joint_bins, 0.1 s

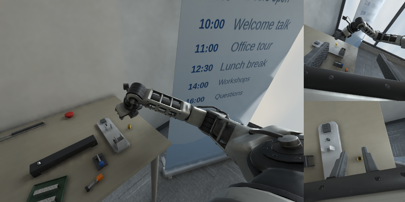R joints 47 44 -43 103 -139 82 38, 558 -244 836, 57 2 -82, 3 -100 0, 34. L joints 36 39 -8 111 -67 75 -28, 425 119 1042, 11 -98 -19, -98 -14 17, 110. Torso joints 311. Base. Camera 110 -56 1207, 67 -53 -52, -62 -78 0

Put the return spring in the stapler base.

125 130 128 130 128 126 129 79 128 128 128 128 128 128 128 255 128 128 128 128
